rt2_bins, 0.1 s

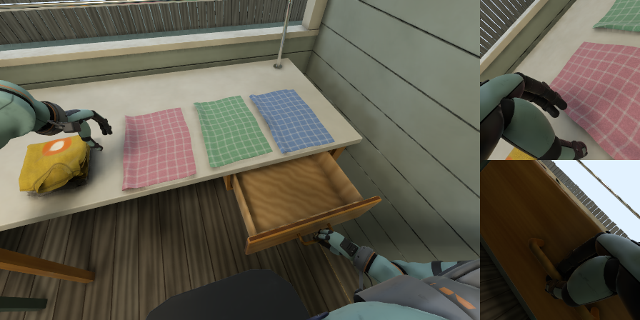R 222 -334 725, 45 22 -87, 79 36 50, 0, tips 14 37 103, 18 45 105, 4 35 102. L 573 201 971, -3 -13 -99, -97 24 0, 43, tips 13 -12 104, 18 -67 106, 3 -67 105. Base. Head -17 46. Camera 135 -26 1360, 57 -20 -80, -29 -96 4

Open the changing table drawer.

0 124 127 128 128 128 128 255 128 128 128 128 128 128 128 128 128 128 128 128 128 128 128 117 128 128 128 128 128 128 128 128 128 128 128 128 128 128
